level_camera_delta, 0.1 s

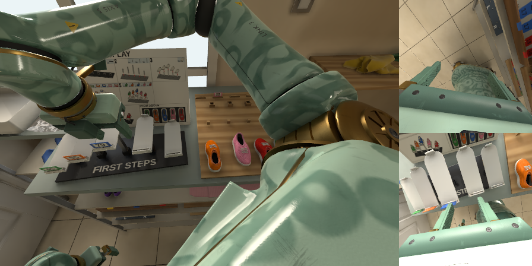R -205 269 231, -3 96 29, 100 1 6, 56. L -323 638 -22, 0 100 0, 65 0 76, 110. Base. Head -50 49. Camera 1299, 0 76 65, 100 0 0

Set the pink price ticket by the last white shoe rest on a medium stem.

R500501500500500500500 L500501500 B483507473
